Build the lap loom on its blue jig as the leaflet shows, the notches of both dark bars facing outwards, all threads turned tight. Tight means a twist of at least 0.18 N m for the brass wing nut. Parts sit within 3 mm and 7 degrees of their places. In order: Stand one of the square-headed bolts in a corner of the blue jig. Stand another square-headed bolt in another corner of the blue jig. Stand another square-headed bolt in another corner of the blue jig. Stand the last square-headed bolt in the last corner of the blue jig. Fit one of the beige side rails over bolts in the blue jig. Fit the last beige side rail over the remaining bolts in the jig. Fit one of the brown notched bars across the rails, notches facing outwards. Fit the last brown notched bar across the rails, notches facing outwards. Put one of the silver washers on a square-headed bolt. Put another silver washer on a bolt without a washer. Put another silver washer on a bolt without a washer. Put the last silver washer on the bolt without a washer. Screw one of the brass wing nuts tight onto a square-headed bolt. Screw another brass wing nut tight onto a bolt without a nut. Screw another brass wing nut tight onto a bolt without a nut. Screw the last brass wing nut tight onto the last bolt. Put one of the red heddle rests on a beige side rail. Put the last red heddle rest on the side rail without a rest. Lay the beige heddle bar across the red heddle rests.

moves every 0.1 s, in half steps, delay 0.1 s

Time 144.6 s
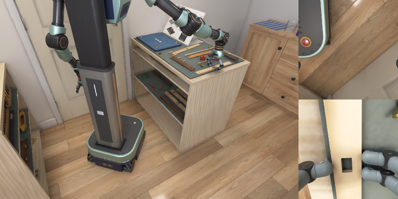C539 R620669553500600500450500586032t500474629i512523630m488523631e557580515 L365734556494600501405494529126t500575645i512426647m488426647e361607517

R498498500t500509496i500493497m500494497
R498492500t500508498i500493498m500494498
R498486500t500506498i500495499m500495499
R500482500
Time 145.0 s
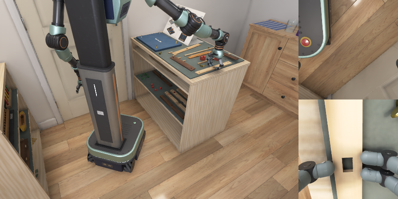C539 R620669553500600500450500586030t500475629i512522630m488522630e557580515 L365734556494600501405494529126t500575645i512426647m488426647e361607517

R500478498t500508497i500493498m500494499
R498474498
R496474498t500509496i500492497m500493498
R498482500t500510495i500491496m500492497
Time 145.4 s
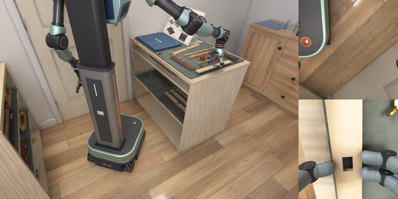C539 R620665553500600500449500586029t500476630i512522631m488522631e558578512 L365734556494600501405494529126t500575645i512426647m488426647e361607517

hold
R498496500t500511495i500490496m500491496
hold
Rt500512494i500489495m500490496
R498492498
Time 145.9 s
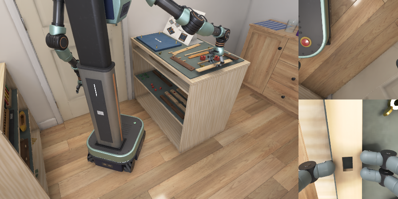C539 R620664553500600500450500586029t500476630i512522631m488522631e558577511 L365734556494600501405494529126t500575645i512426647m488426647e361607517

R498470498t500514494i500488495m500489496
R496446504500498500500
R481436528500486500500t500515492i500488494m500489495
R460444555500474502500
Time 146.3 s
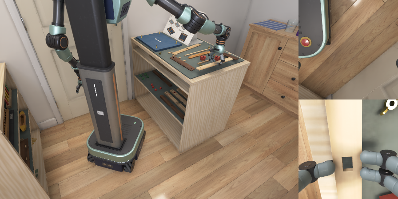C539 R620658553500600500449500586029t500476630i512522631m488522631e560574508 L365734556494600501405494529126t500575645i512426647m488426647e361607517

R442464577500462502500
R435486587500458502500
R435498591500458502500
R436498593500456502500
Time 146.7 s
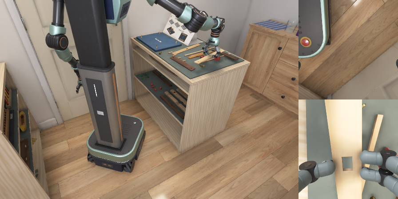C539 R610651567499600500431500572029t500476631i512522631m488522631e560574509 L365735556494600501405494529126t500575645i512426647m488426647e361607517

R435498591500456502500
R433498590500456502500
R431496592502456502500
R433496592502456502500
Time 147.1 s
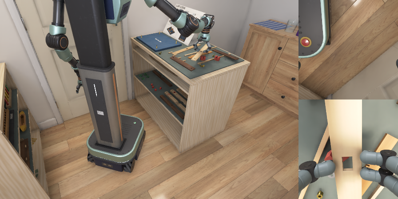C539 R597651586498600499412498547029t500476631i512522631m488522631e553585521 L365734556494600501405494529126t500575645i512426647m488426647e361607517

R433498592502456502500
R435498589500456500500
R437496589500458500500
R435496589502458502500
